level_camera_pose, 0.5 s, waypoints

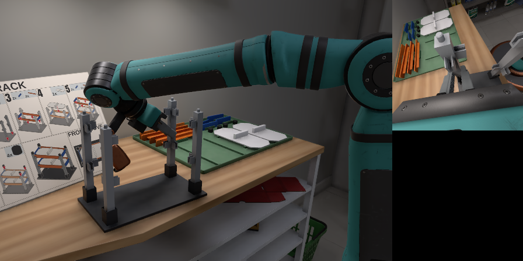R -61 305 862, 60 64 47, 61 0 -79, 16. Camera 446, 1 33 95, 100 -4 0
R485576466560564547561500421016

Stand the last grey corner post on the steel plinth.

R485577466560564547561500421056
